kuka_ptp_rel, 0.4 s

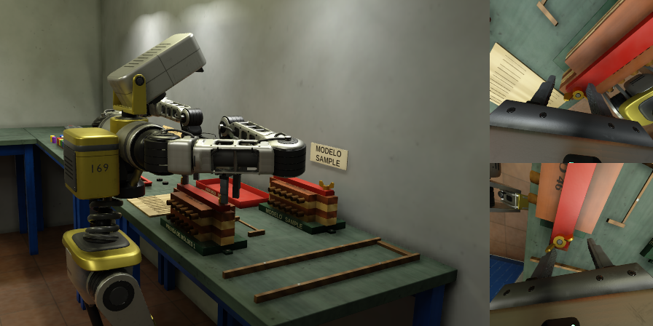R joints 91 41 -80 132 -83 97 -30, 303 -116 1021, 0 1 -100, 85 52 0, 60. L joints 108 49 -99 134 -78 86 26, 303 149 1020, 0 0 -100, -84 -54 0, 60. Torso joints 432. Base. Camera -404 -1316 1400, 52 83 -19, 85 -53 3

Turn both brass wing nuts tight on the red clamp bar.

R: PTP_REL {A1 0.35, A2 -8.51, A3 -0.52, A4 -0.29, A5 -0.35, A6 -0.10, A7 2.42}
R: GRIP(59.9)
L: PTP_REL {A1 0.56, A2 9.24, A3 -0.07, A4 4.38, A5 -0.15, A6 1.81, A7 -1.22}
L: GRIP(59.9)
